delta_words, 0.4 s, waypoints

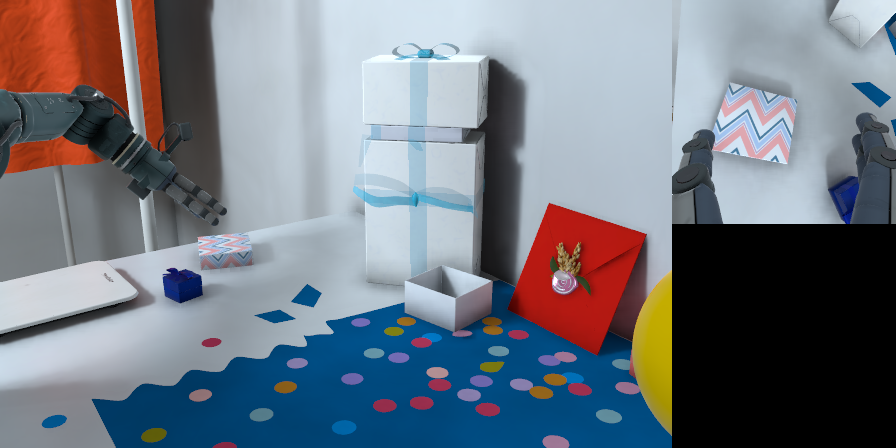R -210 338 1085, 70 71 11, 39 -24 -89, 106, tips 0 -63 122, 10 62 123, -10 62 123. Camera 424, -1 32 95, 100 3 0

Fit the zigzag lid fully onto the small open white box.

R right 7 down 12 away 28 tipaway 13 cw 12 tipleft 5
